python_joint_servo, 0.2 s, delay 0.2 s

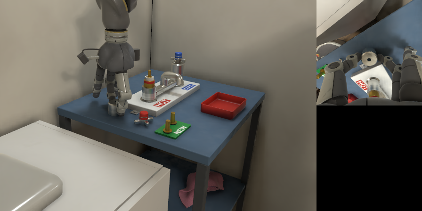R joints -25 53 -12 83 0 53 17, 667 190 30, 0 0 -100, 92 -39 0, 42, tips 0 -34 176, 30 103 173, 0 31 178, -30 98 176. Torso joints 788. Base. Camera 51 741 369, 59 -71 -38, -75 -66 4
arm.servo_j([-0.439, 0.928, -0.208, 1.443, -0.004, 0.928, 0.296])
arm.gripper.move(0.042)
arm.move_thumb(0.000, -0.034, 0.176)
arm.move_index(0.030, 0.103, 0.173)
arm.move_middle(0.000, 0.031, 0.178)
arm.move_ring(-0.030, 0.098, 0.176)
torso.move(0.788)
base.move(0.000, 0.000, 0.000)

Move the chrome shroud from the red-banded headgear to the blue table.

arm.servo_j([-0.445, 0.878, -0.217, 1.452, -0.027, 0.977, 0.286])
arm.gripper.move(0.040)
arm.move_thumb(0.000, -0.032, 0.176)
arm.move_index(0.030, 0.124, 0.157)
arm.move_middle(0.000, 0.027, 0.177)
arm.move_ring(-0.030, 0.124, 0.158)
